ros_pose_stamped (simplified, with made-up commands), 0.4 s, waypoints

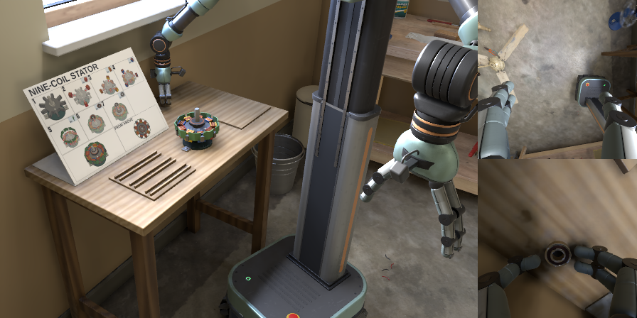R 158 -628 15, 0 0 -100, 46 89 0, 45, tips 0 -32 130, 12 30 130, -12 30 130. L 464 546 376, 0 0 -100, 0 -100 0, 126, tips 0 75 145, 12 -74 147, -12 -74 147. Base. Camera 1031 795 835, -56 -63 -54, -76 65 4
right_pose: {position: {x: 0.1582, y: -0.6278, z: 0.0149}, orientation: {x: 0.236, y: 0.972, z: -0.001, w: 0.000}}
right_gripper: {position: 0.0452}
right_thumb: {thumb_x: 0.0000, thumb_y: -0.0319, thumb_z: 0.1297}
right_index: {index_x: 0.0115, index_y: 0.0304, index_z: 0.1303}
right_middle: {middle_x: -0.0115, middle_y: 0.0304, middle_z: 0.1303}
left_pose: {position: {x: 0.4640, y: 0.5460, z: 0.3761}, orientation: {x: 1.000, y: 0.000, z: -0.001, w: 0.001}}
left_gripper: {position: 0.1261}
left_thumb: {thumb_x: 0.0000, thumb_y: 0.0751, thumb_z: 0.1454}
left_index: {index_x: 0.0115, index_y: -0.0741, index_z: 0.1465}
left_middle: {middle_x: -0.0115, middle_y: -0.0741, middle_z: 0.1465}
base: {forward: 0.0000, left: 0.0000, turn_left: 0.000}

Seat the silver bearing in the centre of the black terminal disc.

right_pose: {position: {x: 0.1581, y: -0.6268, z: 0.0063}, orientation: {x: 0.232, y: 0.973, z: -0.001, w: 0.001}}
right_gripper: {position: 0.0349}
right_thumb: {thumb_x: 0.0000, thumb_y: -0.0247, thumb_z: 0.1296}
right_index: {index_x: 0.0115, index_y: 0.0254, index_z: 0.1303}
right_middle: {middle_x: -0.0115, middle_y: 0.0255, middle_z: 0.1303}
left_pose: {position: {x: 0.4643, y: 0.5458, z: 0.3760}, orientation: {x: 1.000, y: 0.000, z: -0.001, w: 0.001}}
base: {forward: -0.0001, left: 0.0002, turn_left: 0.000}
